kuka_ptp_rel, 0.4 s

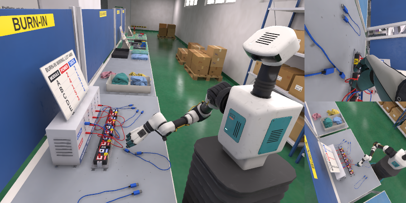R joints -25 42 126 10 -45 -20, 393 -374 916, 42 -49 -76, 76 65 0, 15, tips 15 26 125, 15 68 125, 7 44 75, -10 40 66, -21 39 59. Torso joints 402. Base. Camera 582 451 1619, -31 -84 -44, -95 31 8

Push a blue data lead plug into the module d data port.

PTP_REL {A1 1.85, A2 -3.35, A3 -4.47, A4 1.76, A5 2.33, A6 -5.33}
GRIP(14.4)
